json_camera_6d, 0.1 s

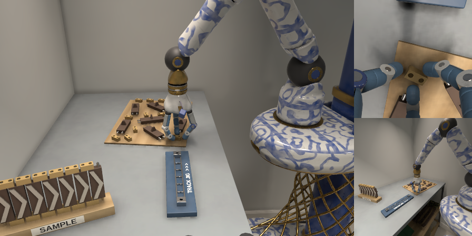R 4 54 1042, 1 90 43, -93 -15 33, 29, tips 0 -23 146, 19 11 147, -19 11 147. Base. Camera 1375, -1 -90 -43
{"arm": {"position": [0.004, 0.054, 1.042], "rotation": [-0.363, 0.407, -0.838, -0.932, -0.145, 0.333], "gripper": 0.029, "thumb": [0.000, -0.023, 0.146], "index": [0.019, 0.011, 0.147], "middle": [-0.019, 0.011, 0.147]}, "base": [0.000, 0.000, 0.000]}

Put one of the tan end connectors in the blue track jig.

{"arm": {"position": [0.004, 0.056, 1.043], "rotation": [-0.363, 0.406, -0.839, -0.932, -0.147, 0.332], "gripper": 0.029, "thumb": [0.000, -0.023, 0.147], "index": [0.019, 0.012, 0.147], "middle": [-0.020, 0.011, 0.147]}, "base": [0.000, 0.000, 0.000]}
